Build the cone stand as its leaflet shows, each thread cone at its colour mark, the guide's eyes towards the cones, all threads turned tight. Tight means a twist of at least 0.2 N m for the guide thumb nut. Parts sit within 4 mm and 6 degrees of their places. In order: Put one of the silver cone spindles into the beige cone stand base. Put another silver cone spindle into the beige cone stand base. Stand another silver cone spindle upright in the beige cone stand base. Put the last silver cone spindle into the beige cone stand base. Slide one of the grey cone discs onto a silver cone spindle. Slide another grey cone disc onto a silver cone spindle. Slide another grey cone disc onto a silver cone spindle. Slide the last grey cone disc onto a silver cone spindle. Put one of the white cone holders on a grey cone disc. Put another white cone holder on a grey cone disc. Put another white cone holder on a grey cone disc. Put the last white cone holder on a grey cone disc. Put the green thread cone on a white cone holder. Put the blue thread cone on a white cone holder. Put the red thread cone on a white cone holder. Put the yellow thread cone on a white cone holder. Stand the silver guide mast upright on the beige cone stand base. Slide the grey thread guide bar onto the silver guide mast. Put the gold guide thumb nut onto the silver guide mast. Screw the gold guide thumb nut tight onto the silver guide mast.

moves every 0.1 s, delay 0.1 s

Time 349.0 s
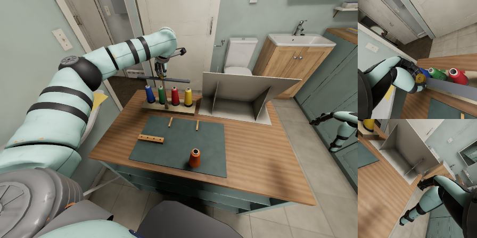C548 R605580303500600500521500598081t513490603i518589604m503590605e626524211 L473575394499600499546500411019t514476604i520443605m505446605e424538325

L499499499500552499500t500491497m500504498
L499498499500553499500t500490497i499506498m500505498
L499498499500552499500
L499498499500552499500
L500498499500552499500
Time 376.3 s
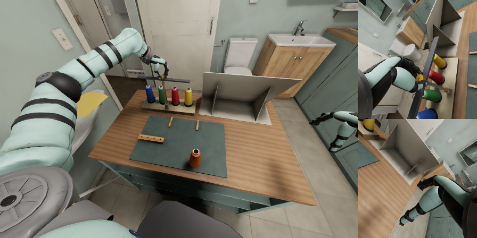C548 R605580303500600500521500598081t513490603i518589604m503590605e626524211 L473576394500600500423500436016t518474604i520445605m505445604e413544321

L500498498500511499500t492476489
hold
Lt491477490
hold
Lt490477489
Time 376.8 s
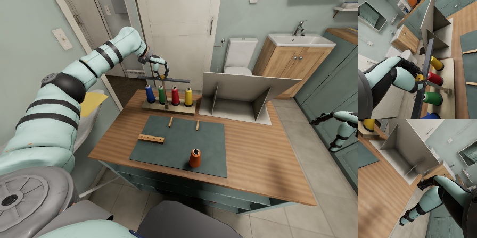C548 R605580303500600500521500598081t513490603i518589604m503590605e626524211 L473576394501600500416500445016t518474604i520446605m505445605e414545322

hold
L500498499500505500500
L500498499500512500500
L500498499501513500500t490476489
hold
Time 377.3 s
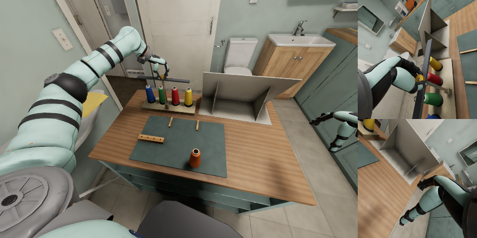C548 R605580303500600500521500598081t513490603i518589604m503590605e626524211 L473576394501600500411501455015t516474603i519448604m505445605e417546323

L499498499500502500500t493477490i499507498m499516494
Li500502500
L499499501m499518493
Lt496489496m500509497
Lt500501500m501500500
Lt500501500i500499500m500499500
